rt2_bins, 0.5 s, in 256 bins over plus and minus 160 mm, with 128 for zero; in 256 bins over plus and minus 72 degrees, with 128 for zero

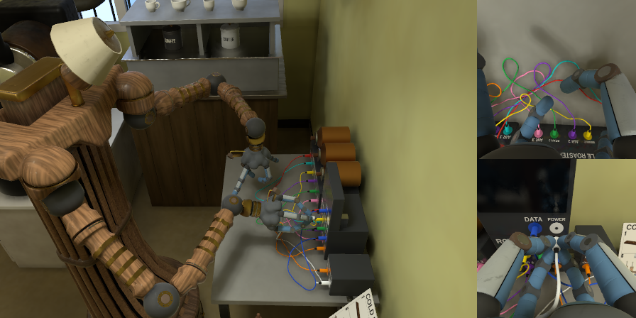R 802 119 221, 94 26 -23, 3 -73 -69, 8, tips 0 -15 178, 15 0 179, 0 12 178, -12 0 179. L 536 358 138, 0 1 -100, -91 41 0, 23, tips 0 21 163, 144 0 159, -1 -21 162, -144 0 159. Base. Camera 915 -870 1328, -27 72 -64, 95 31 -5

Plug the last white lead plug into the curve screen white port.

0 155 135 123 130 122 129 255 128 128 128 128 128 128 128 128 128 128 128 128 128 128 128 128 128 128 224 128 128 128 128 128 128 128 128 128 128 128 128 128 128 128
